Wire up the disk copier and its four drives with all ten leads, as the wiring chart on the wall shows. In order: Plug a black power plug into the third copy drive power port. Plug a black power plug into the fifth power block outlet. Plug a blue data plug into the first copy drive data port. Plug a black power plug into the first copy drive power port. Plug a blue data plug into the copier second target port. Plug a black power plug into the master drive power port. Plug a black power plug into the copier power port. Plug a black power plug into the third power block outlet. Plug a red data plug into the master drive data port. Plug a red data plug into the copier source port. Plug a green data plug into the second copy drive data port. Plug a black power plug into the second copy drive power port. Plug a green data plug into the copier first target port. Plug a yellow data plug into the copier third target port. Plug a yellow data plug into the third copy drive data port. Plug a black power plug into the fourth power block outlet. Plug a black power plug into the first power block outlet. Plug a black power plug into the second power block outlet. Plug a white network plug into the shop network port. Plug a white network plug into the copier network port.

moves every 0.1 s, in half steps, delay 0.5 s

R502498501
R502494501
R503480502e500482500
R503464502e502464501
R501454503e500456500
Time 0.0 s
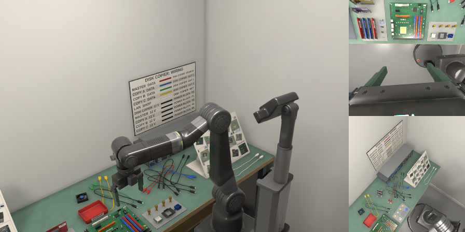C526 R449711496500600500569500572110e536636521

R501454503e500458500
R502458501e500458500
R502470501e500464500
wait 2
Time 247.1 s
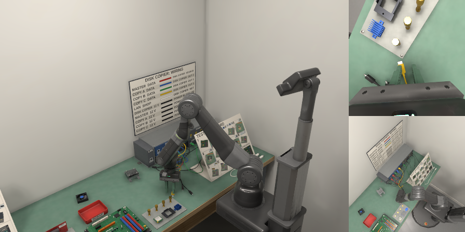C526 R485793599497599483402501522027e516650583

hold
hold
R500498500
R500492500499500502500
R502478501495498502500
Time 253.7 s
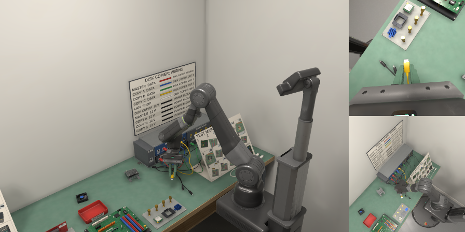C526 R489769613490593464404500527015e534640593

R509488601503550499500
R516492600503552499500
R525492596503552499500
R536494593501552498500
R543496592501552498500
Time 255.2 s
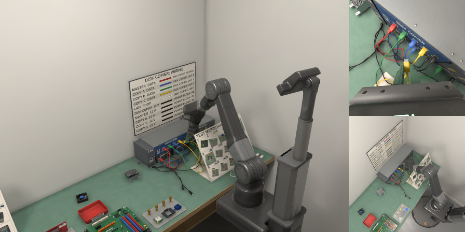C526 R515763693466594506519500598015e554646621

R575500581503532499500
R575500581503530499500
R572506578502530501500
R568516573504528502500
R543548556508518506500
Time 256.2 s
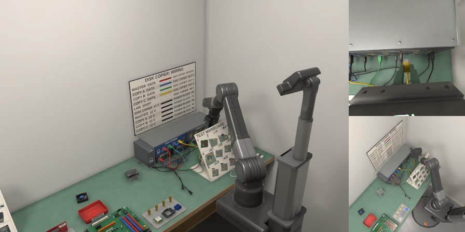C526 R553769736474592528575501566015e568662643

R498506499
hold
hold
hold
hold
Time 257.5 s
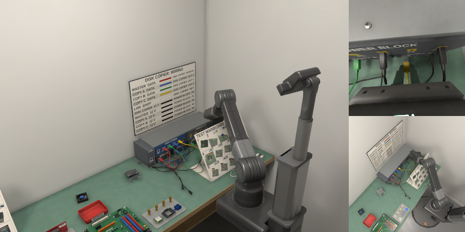C526 R553788739474591532576498565015e567672650

R493500505
R492498507
R490498511
R486498513
R484498514
R483498516
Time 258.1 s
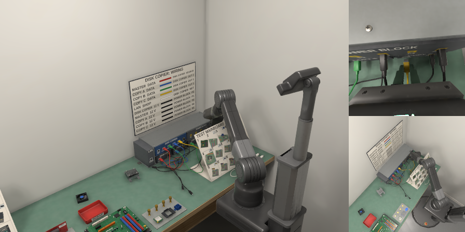C526 R552788740475591533577498564015e566673650

hold
R488498510
hold
hold
R495498502
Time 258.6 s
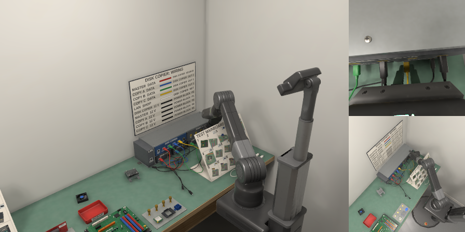C526 R550788743476592532577498564015e565676652

R501498494
R502498492
R502498492
hold
hold
R498498495498498499510
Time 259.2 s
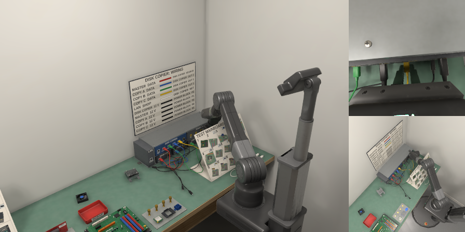C526 R550788743475591533577497564015e565675651

R497498496
hold
hold
hold
hold
hold
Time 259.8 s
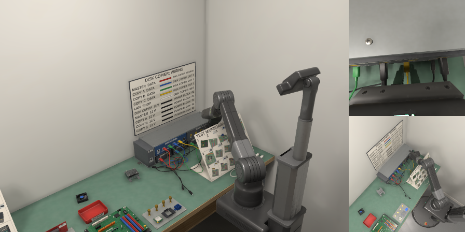C526 R550788743475591533576497564015e565675651

hold
R509462487500500504500
R517426475501500507500
R518404469496500500500
R507406465488500492497
R476428451488498489500
R444456435490498493500
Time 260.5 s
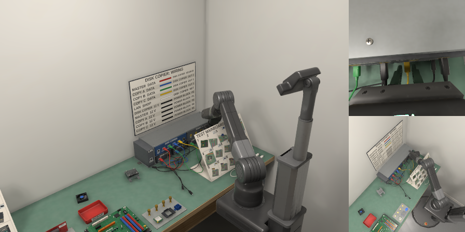C526 R550785742474591533576498565025e566672650

R424478425496498495500
R420492423
R419498425500496500500
R419498425
R418498424
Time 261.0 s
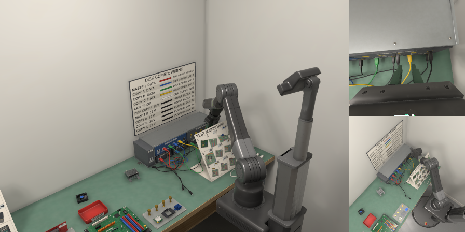C526 R547765730477594526576500565022e565657638

R418496424498496499500
R418498424
R419498425500496500500
R419498425
R419498425499498502500
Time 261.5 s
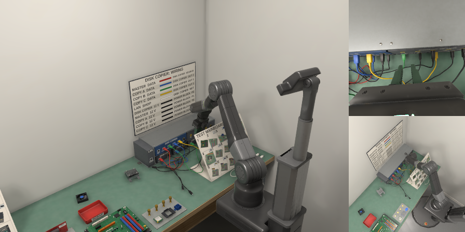C526 R524764710478594525574499567022e554649626

R418498424499496502500
R419498425
R419498425498498499500
R419498425498496499500
R420506428500496500500
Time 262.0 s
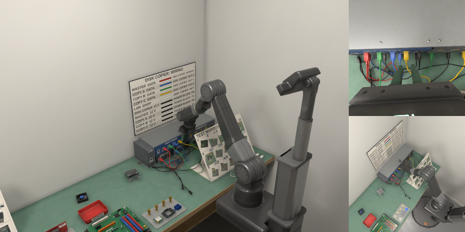C526 R503764692478594524572499569022e543646614

R422516433501496503500
R427538445501494503500
R435558460503494504500
R448572478504494506500
R464572491504494506500
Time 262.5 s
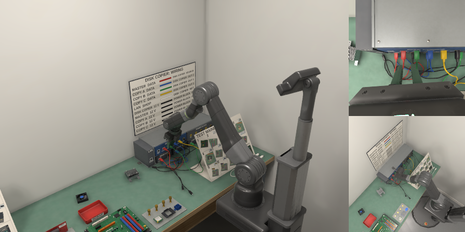C526 R478764670478595523570499571022e533646603

R483548498503494504500
R494522499
R501506498
hold
hold
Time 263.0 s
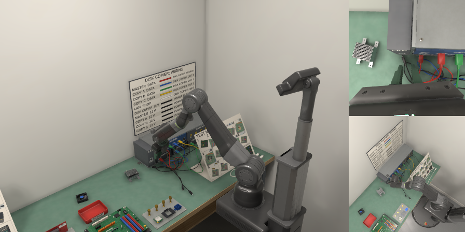C526 R462778661474593524567500574022e519656602

hold
hold
R502498501
R504500502
hold
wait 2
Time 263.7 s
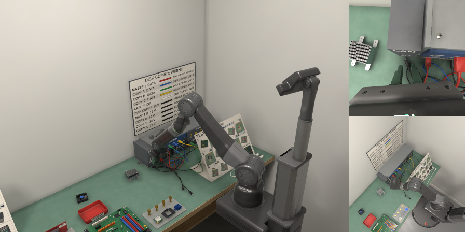C526 R461784661472593524565500576022e517658603

R500518504502496501500
R496540507501492503500
R496548507499492502500
R498540504
R502524501500498500500
R503510499
hold
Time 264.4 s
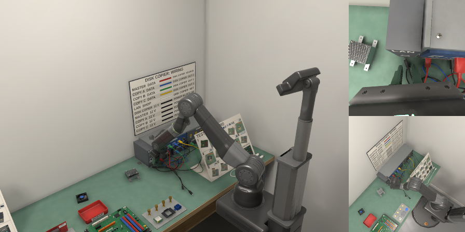C526 R460788662471593524563500578022e515661605

hold
R502504501500500500478
hold
hold
hold
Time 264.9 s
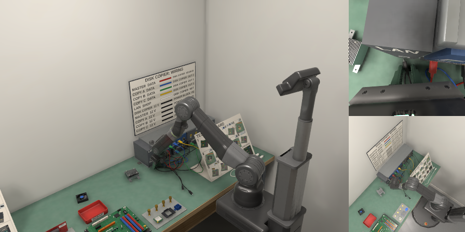C526 R460794663470593523561500579022e513665607

hold
hold
R514472485500502500500
R527438473500506500500
R534408477500510500500
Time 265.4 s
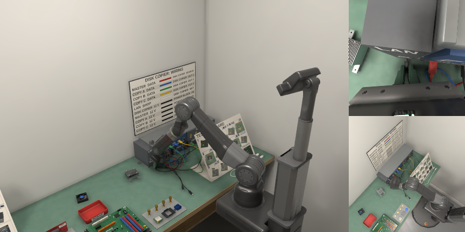C526 R460794663470593523561500579010e513665608

R538400488500512500500
R541400508500516500500
R549410527500518500500
R563442553500518500500
R574472570501516503500
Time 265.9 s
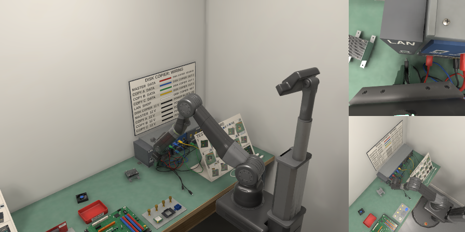C526 R465780659471593525565500576010e519655602

R577490578503514504500
R579494579504512502500
R580496580503512499500
R581496578502512501500
R581498575504508502500
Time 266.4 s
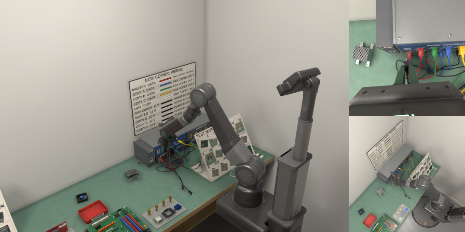C526 R479764669474592529575501566010e534644601

R581500573504506502500
R582500572
R585500571502502501500
R585500571
R584502568504500500500
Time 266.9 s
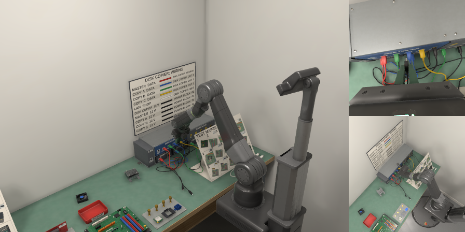C526 R501763691476591533582501558010e544644612

R574502561
R560500549502500501500
R535498529
hold
R500498496
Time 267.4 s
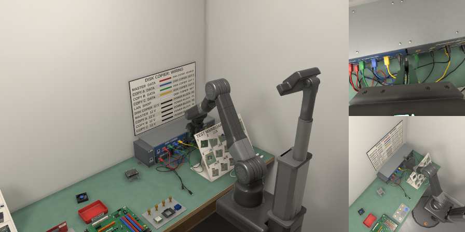C526 R525764710475590536583500556010e555647623

hold
hold
hold
R497498496
hold
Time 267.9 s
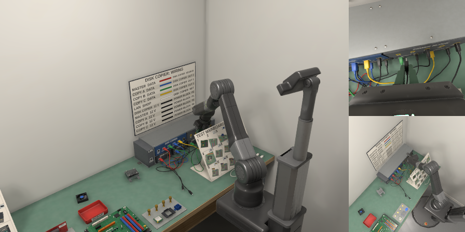C526 R533764717475590536583500556010e559649628

hold
R499498497
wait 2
R523500516502498501500
R548500538504494502500
R563502553504492502500
R566502559504492502500
R568502560504492502500
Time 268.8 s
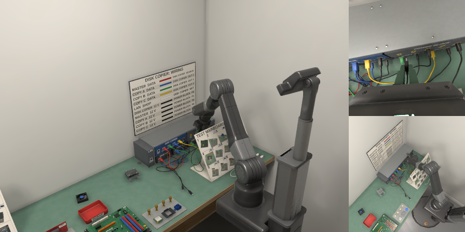C526 R533764717475590536583500556010e558649627

R566504556505492503500
R550520548507494504500
R528534537506498505500
R510530521
R501514507
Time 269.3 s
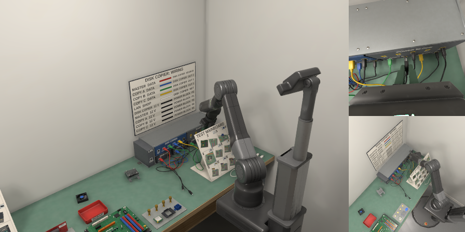C526 R547765730471588537579500561010e568655637

R498504499
hold
hold
R499498497500498500500
hold
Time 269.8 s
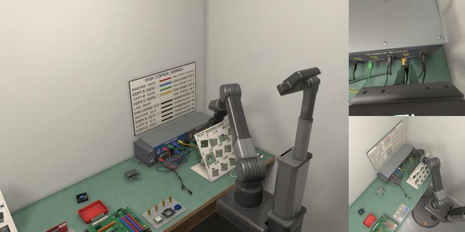C526 R556771740467586539577500564010e572662644

hold
R495498502
R490498506
R489498508499500497500
R489496508
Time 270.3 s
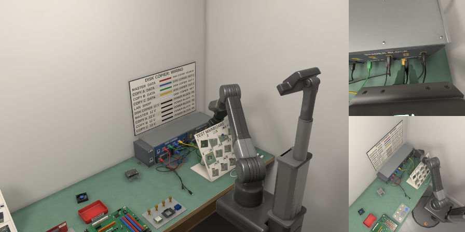C526 R556772740467586539576500565010e572663644

R487496511
R484498514
R483498516
R483498516
R486498515
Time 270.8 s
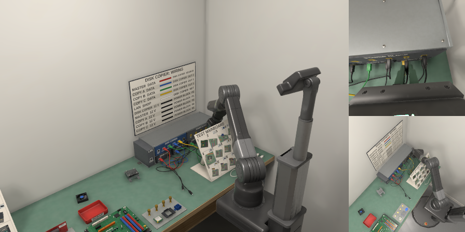C526 R554772743468587538576500564010e571664645

R487498511
hold
hold
R495498502
R500498496
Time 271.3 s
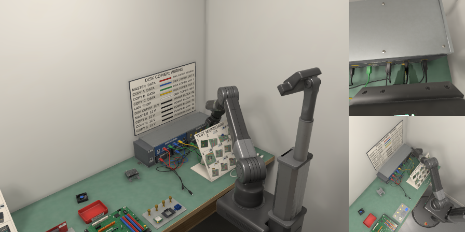C526 R553772744469587537576500565010e570666647

R501498494
hold
hold
R497498496499500502510
R496498498
hold
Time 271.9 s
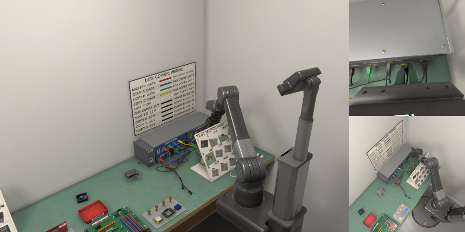C526 R553772744468587538576499564010e570665646

hold
R499498497
hold
hold
hold
hold
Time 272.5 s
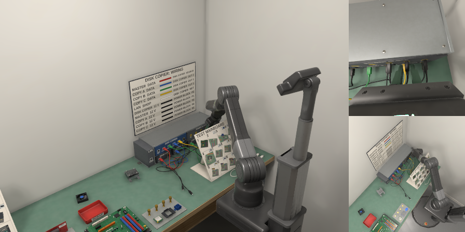C526 R552772744468587538577500564020e570665646

R507468481493500492500
R510442463483500485500
R487446442480498483500
R460472425481498484500
R436488420488498489500
R423494422496498495500
R422498424499496497500
R422498424498496499500
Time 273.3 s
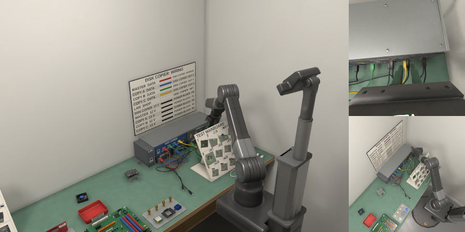C526 R553764739474591531576500564020e568659641

R419496425496496498500
R419496425
R420498423498498499500
R422498424498496499500
R422498424
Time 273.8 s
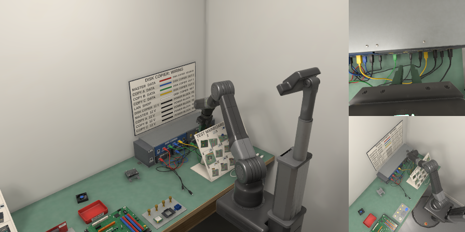C526 R534762719480595524575499567020e558651629

R421498426498498499500
R419496425498496499500
R421498426498496499500
R421498426498496499500
R422498424498496499500
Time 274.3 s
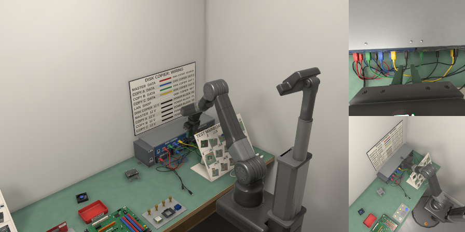C526 R512762699481596521573500569020e547646618

R426498421498492499500
R431500420498486499500
R449502420498472499500
R470506419498458499500
R494506429497450501500
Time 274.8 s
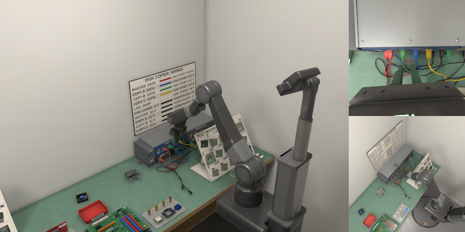C526 R490762679481596519571499571020e537645607

R510506442499448502500
R517508450500448500500
R519508449498448499500
R521508450498448499500
R521508450500448500500
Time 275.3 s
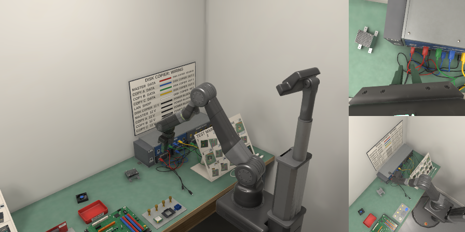C526 R475763656478597512546500589020e533643598

R519508449500448500500
R519508449498448499500
R521508450498448499500
R521508450500448500500
R521506450500448500500
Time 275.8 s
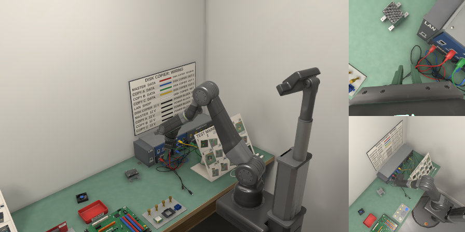C526 R479765643475597501503500600020e536640595

R524506449500448500500
R523508451500450500500
R523508451500450500500
R524510454498448499500
R526514459498448499500
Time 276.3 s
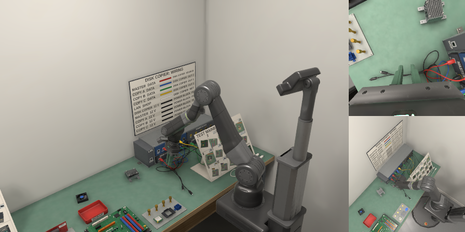C526 R485768628479597488450500587020e537638592

R526520471497450501500
R531526480495452502500
R534532491492454503500
R536536496492456503500
R534536499490458502500
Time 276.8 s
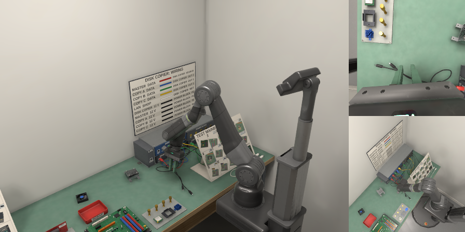C526 R491771616487597479415500553020e536638589

R531534500490462502500
R522522500495474502500
R512508499497488501500
R505502498500496500500
hold
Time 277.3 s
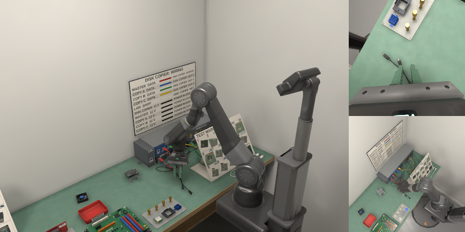C526 R498779613496595470401501516020e530644595

hold
hold
hold
R502498501
R504498502
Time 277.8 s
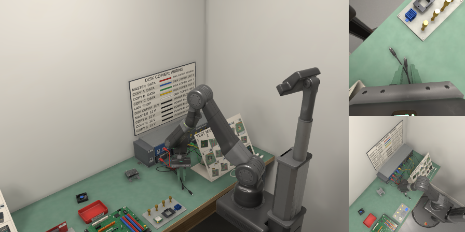C526 R502784613500594466400500499020e528646598

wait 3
R504514479500494500500
R506530462498490499500
R504538462498490499500
R505540473499492502500
R505532491499496502500
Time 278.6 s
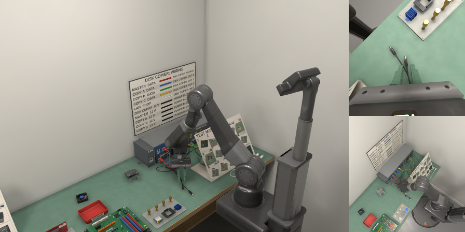C526 R502784613500594466400500499020e529646598

R503524508
R498512521
R498502526
R500498522
R502498510
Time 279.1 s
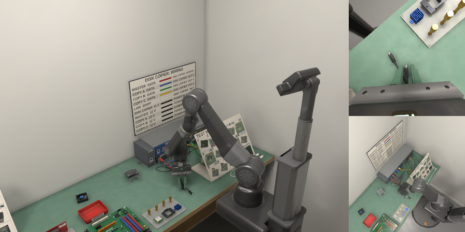C526 R503793606503594465400500492020e521652598

R501498503
R501500503
hold
hold
R505498503
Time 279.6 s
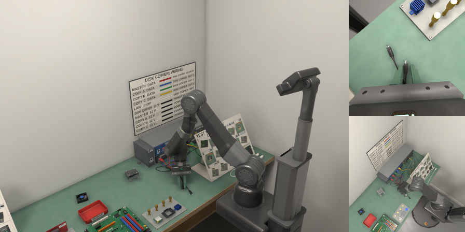C526 R503795611503593465400500492020e521654602

R507498504503500499480
R507498504
hold
hold
R501500498
